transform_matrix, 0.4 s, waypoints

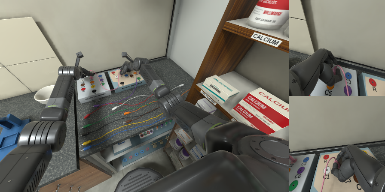R 738 -115 58, 21 65 -73, 95 -30 1, 2, tips 22 34 106, 19 57 108, 7 45 62, -10 43 56, -22 42 51. L 772 79 80, 37 -57 -73, -84 -55 0, 9, tips 18 -30 107, 18 -64 108, 6 -43 74, -10 -40 66, -21 -39 59. Base. Camera 70 -30 537, 62 -25 -75, -37 -93 0
right matrix: 0.210 0.955 0.211 0.738 0.698 -0.298 0.651 -0.115 0.685 0.010 -0.729 0.058; gripper: 0.002; thumb: 0.022 0.034 0.106; index: 0.019 0.057 0.108; middle: 0.007 0.045 0.062; ring: -0.010 0.043 0.056; little: -0.022 0.042 0.051
left matrix: 0.403 -0.836 0.372 0.772 -0.611 -0.548 -0.571 0.079 0.681 0.003 -0.732 0.080; gripper: 0.009; thumb: 0.018 -0.030 0.107; index: 0.018 -0.064 0.108; middle: 0.006 -0.043 0.074; ring: -0.010 -0.040 0.066; little: -0.021 -0.039 0.059
base: 0.000 0.000 0.000

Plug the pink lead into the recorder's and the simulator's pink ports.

right matrix: 0.218 0.955 0.202 0.736 0.701 -0.297 0.649 -0.114 0.680 0.000 -0.734 0.049; gripper: 0.000; thumb: 0.020 0.058 0.092; index: 0.024 0.033 0.087; middle: 0.007 0.044 0.063; little: -0.021 0.041 0.051
left matrix: 0.403 -0.837 0.371 0.773 -0.611 -0.548 -0.571 0.080 0.681 0.003 -0.732 0.079; gripper: 0.003; thumb: 0.018 -0.035 0.107; index: 0.018 -0.059 0.108; middle: 0.006 -0.044 0.074; ring: -0.010 -0.040 0.065
